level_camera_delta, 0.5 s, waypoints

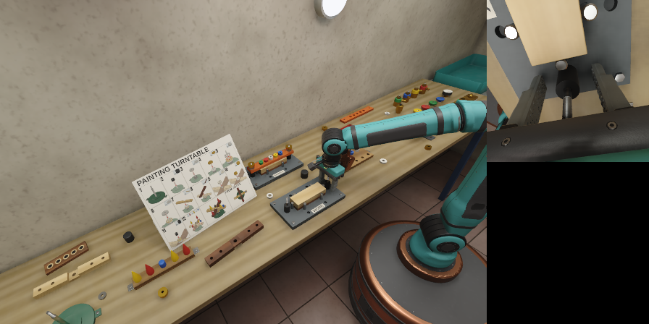R 275 800 772, 0 100 0, -51 0 86, 56. Base. Camera 840, -7 64 77, 99 11 0

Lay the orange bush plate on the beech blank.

R503446504 B500500500
